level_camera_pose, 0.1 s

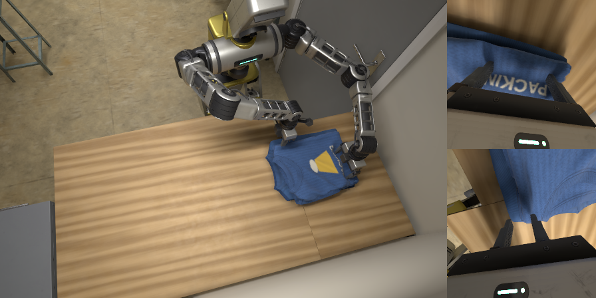R 279 1118 501, 2 99 -10, 24 -10 -97, 38. L 552 1164 407, 1 100 -1, 25 -1 -97, 110. Base. Camera 1223, 2 93 38, 100 -3 0
R570779375502599490524490403038 L638791352501600499525499403110 B500500500

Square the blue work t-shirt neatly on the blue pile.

R570781375502599490524490403038 L637792352500600500524500403110
